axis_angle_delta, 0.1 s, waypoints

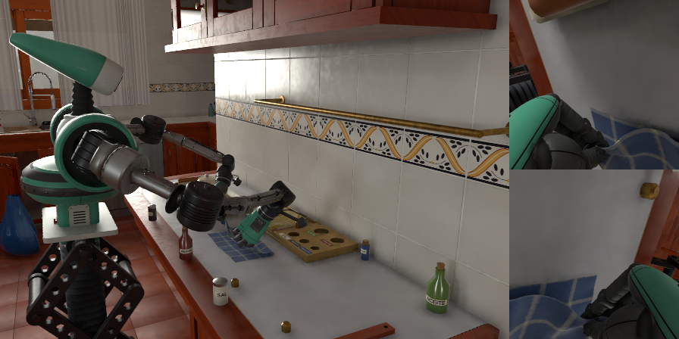R 446 -168 50, 0 80 -60, -77 -38 -52, 0, tips 13 44 123, 21 50 125, 4 48 126, -13 47 122, -28 49 109. L 459 52 55, -1 -81 -58, 76 -39 52, 0, tips 16 -47 123, 23 -54 127, 5 -45 124, -13 -47 122, -27 -49 109. Base. Camera -86 -1312 591, 43 87 -23, 90 -45 -1

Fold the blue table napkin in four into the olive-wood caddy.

right position: -3.0 0.5 -1.5; rotation: -0.59 0.80 0.11 2.2; thumb: 0.7 3.5 -2.1; index: -0.3 -2.2 -1.2; middle: 0.2 -1.3 -0.7; little: 0.0 0.0 0.0
left position: -1.9 0.3 -1.6; rotation: 0.60 0.80 -0.03 2.0; thumb: 0.5 -3.3 -2.0; index: -0.5 2.6 -1.3; middle: 0.0 0.8 -0.4; little: 0.0 0.0 0.0
base: 0.0 0.0 0.0
